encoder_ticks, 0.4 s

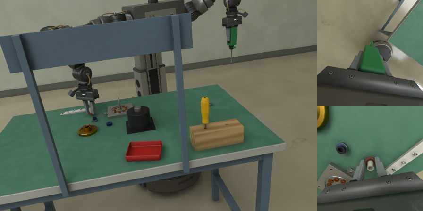R joints 104 91 -126 113 -70 -8 -15, 302 -569 22, 0 0 -100, -82 -58 0, 29. L joints 135 48 -122 133 -73 23 -9, 396 316 254, 0 0 -100, 0 -100 0, 42. Torso joints 768. Base. Camera 1593 -835 575, -81 42 -41, 49 86 -10
3236,3078,612,3330,1254,1955,1882,29,3582,2593,665,3566,1222,2313,1945,42,768,0,0,2048

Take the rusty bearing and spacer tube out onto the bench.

3222,3073,603,3323,1278,1951,1883,48,3583,2591,666,3565,1221,2315,1945,30,768,0,0,2048
